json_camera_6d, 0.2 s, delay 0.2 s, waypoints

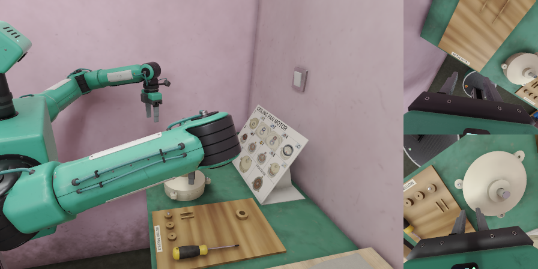R -37 166 977, -2 91 42, 9 -42 90, 24. L -225 -79 1192, -3 92 40, 60 34 -72, 62. Base. Camera 651, 2 -91 -41
{"right": {"position": [-0.037, 0.166, 0.977], "rotation": [-0.996, -0.058, 0.069, 0.088, -0.419, 0.904], "gripper": 0.024}, "left": {"position": [-0.225, -0.079, 1.192], "rotation": [0.797, -0.217, 0.563, 0.603, 0.340, -0.722], "gripper": 0.062}, "base": [0.000, 0.000, 0.000]}

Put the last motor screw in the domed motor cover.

{"right": {"position": [-0.095, 0.200, 0.907], "rotation": [-0.963, -0.132, 0.234, 0.267, -0.394, 0.879], "gripper": 0.024}, "left": {"position": [-0.225, -0.079, 1.192], "rotation": [0.797, -0.218, 0.563, 0.603, 0.338, -0.723], "gripper": 0.062}, "base": [0.000, -0.001, 0.001]}
